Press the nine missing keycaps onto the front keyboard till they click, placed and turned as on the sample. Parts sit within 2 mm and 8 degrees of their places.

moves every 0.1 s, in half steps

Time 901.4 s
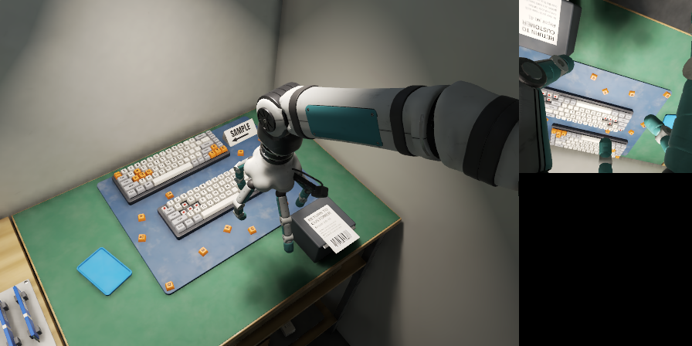C549 R511670378496600506400495502106t500434647i612463629m534547647r466547647l388463629e576562303

R391512545503546508500t500508500m493491500r507491500
R410510538503538508500t500509500m493490500r507490500
R435506528502526507500t500509500m493490500r507490500
R461500519502518504500t500509500m493490500r507490500
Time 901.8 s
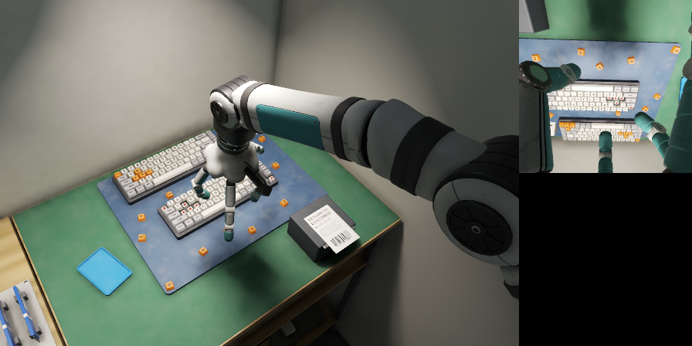C549 R493672386493599509404491527081t500445647i612463629m526536647r474536647l388463629e565577309

R479500511502510504500t500509500m493490500r507490500
R490500505t500510500m493490500r507490500
R499498501501502501500t500511500m493490500r507490500
Rt500511499m493490499r507490499
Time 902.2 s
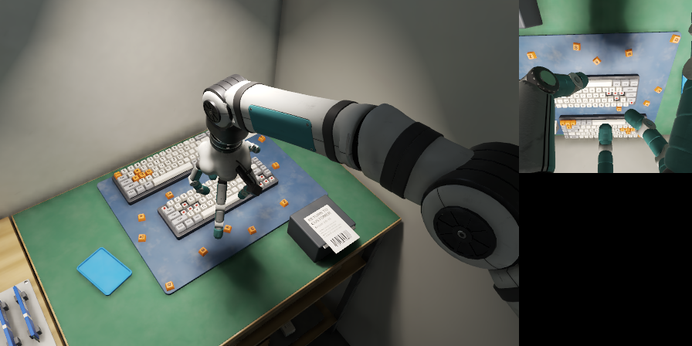C549 R491672387493599510405490530054t500457647i612463629m518525647r482525647l388463629e563580310

Rt500511499m493490499r507490499
Rt500511500m496495500r504495500
Rt500512500m497496500r503496500
Rt500511500
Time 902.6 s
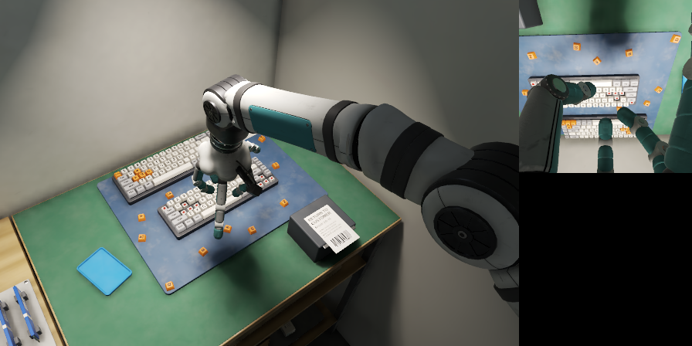C549 R491672387493599510405490530034t500471647i612463629m513518647r487518647l388463629e563580310

R506496500t500506500
Rt500506497i500501501m495494497r505494497l500501501
R504496501t500501500i501500500m500499500r500499500l499500500
Rt500504500m500501500r500501500
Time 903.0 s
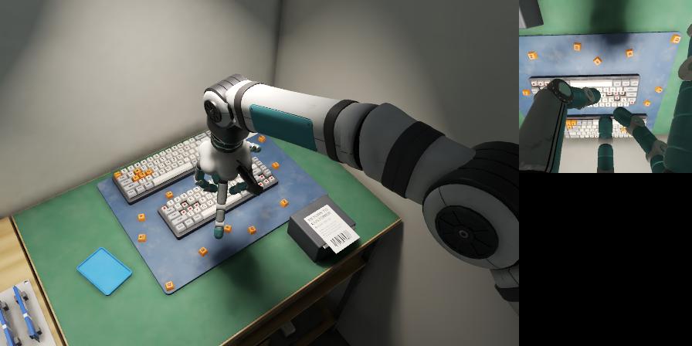C549 R491672387493599510405490530024t500477645i614463628m511515646r489515646l386463628e563580310

Rt500505498i498501502m498497498r502497498l503501502
Rt500499501i499500501m501502501r499502501l501500501
Rt500499500m501501500r499501500 B504500500
Rt500505498i498500501m498497498r502497498l501500501 B511499500
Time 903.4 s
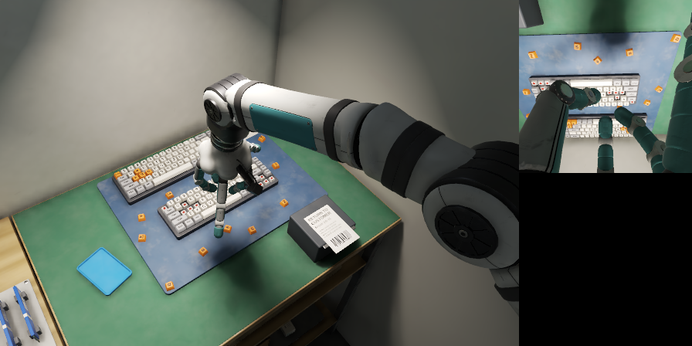C549 R491672388493599510405490530025t500478646i613463629m511516646r489516646l387463629e563580310

Rt500500501i500500499m501501501r499501501l500500499 B519498500
Rt500501500i500500499m500499500r500499500l500501500 B526498500
Rt500503499i498501502m498497499r502497499l503501502 B532498500
Rt500499501i501500500m501502501r499502501l499500499 B537497500
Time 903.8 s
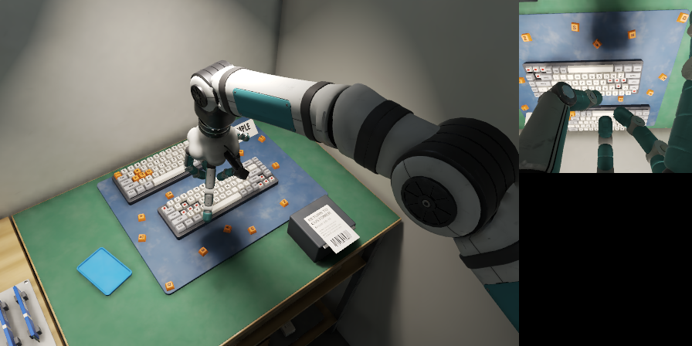C549 R484672398493599510405490530019t500482645i611464630m510514645r490514645l389464631e557581319

B541497500
Ri502500499 B545497500
B546497500
Rm501501500r499501500 B546496500
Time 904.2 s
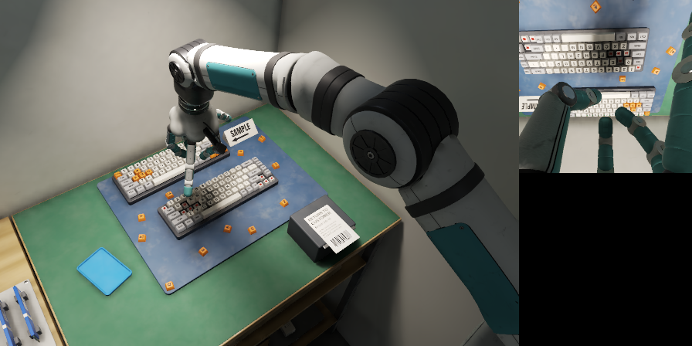C549 R472672414493599510405490530025t500479647i612464630m512517647r488517647l388464629e546580334

Ri501499499 B545497500
B542497500
R504496498i501499499 B538497500
B534497500
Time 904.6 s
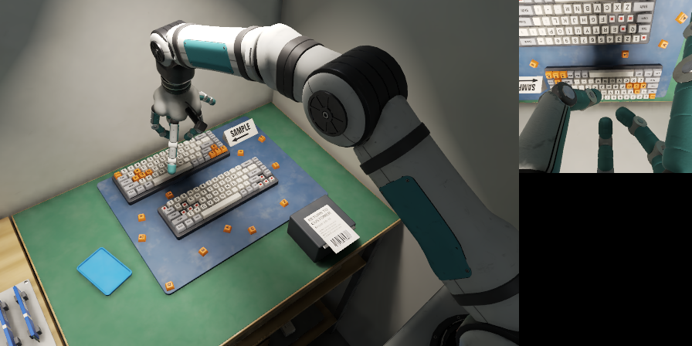C549 R462672428493599510405490530026t500479647i613463629m512517646r488517646l388464629e536580349

B528498500
B521499499
B513499499
hold
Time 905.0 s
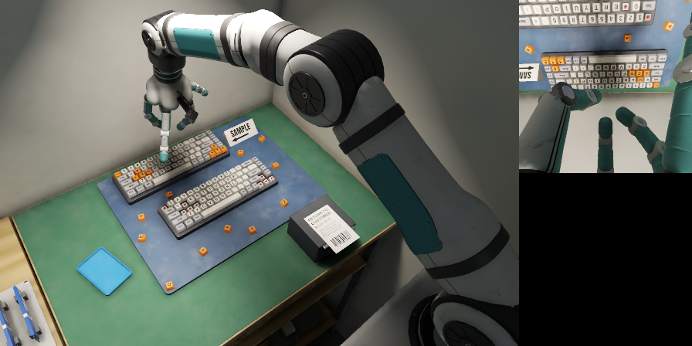C549 R458672435493599510405490531026t500479647i613463629m512517646r488517646l388464629e530579357

hold
hold
hold
hold
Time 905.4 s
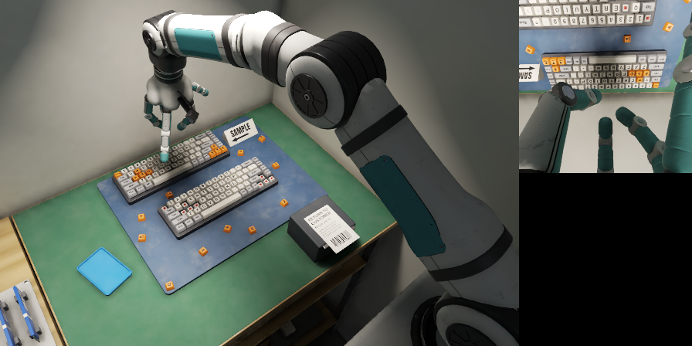C549 R458672434493599510405490531026t500479647i613463629m512517646r488517646l388464629e530580357

hold
hold
hold
R503502500
R503514500e499522501
